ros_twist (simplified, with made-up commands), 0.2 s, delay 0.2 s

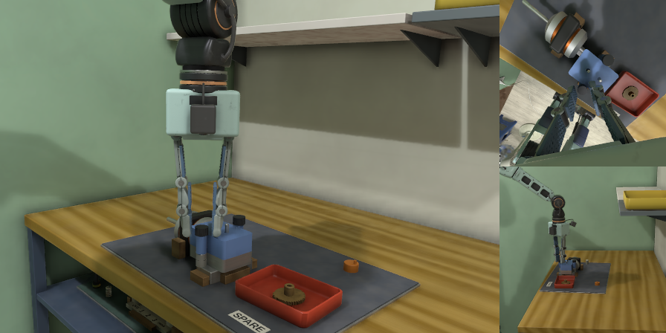R 463 162 94, 0 -1 -100, 79 -61 0, 28. Base. Camera 95 -313 288, 68 71 -19, 72 -69 3

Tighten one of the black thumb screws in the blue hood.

twist: {linear: {x: -0.002, y: 0.001, z: -0.001}, angular: {x: -0.01, y: 0.00, z: 2.04}}
gripper: {position: 0.028}
cmd_vel: {linear: {x: 0.000, y: 0.000}, angular: {z: 0.00}}
